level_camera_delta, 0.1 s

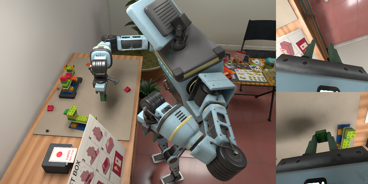R -182 809 829, -1 100 0, -5 0 -100, 30. L 63 760 534, 0 100 0, 79 0 -62, 40. Base. Camera 963, 1 68 73, 100 -1 0

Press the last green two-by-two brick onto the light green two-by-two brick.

R478503459500506500490 L500500499500500500499 B500500500
